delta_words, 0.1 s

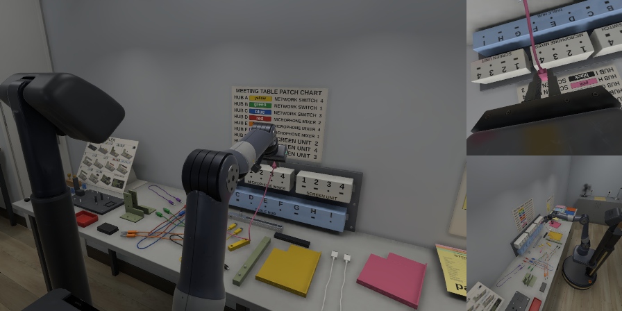R 155 333 976, 29 66 69, -92 0 39, 16. Base. Camera 640, 0 29 96, 100 1 0

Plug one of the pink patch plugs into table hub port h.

R right 36 down 48 near 19 tipnear 6 cw 3 tipleft 3 close 16 B500500500
